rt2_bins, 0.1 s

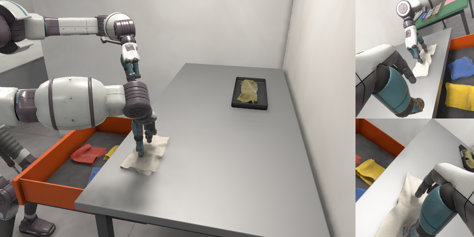R 861 -154 896, 0 1 -100, -2 100 1, 46, tips 21 13 153, 21 103 155, 9 54 93. L 715 108 1025, 11 -14 -98, -59 79 -18, 23, tips 21 -28 153, 23 -88 155, 9 -54 93. Base. Camera 1188 -982 1435, -22 87 -44, 97 24 0

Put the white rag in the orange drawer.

0 128 128 125 128 128 128 157 128 128 128 128 128 128 128 128 128 128 128 128 128 128 128 206 128 128 128 128 128 128 128 128 128 128 128 128
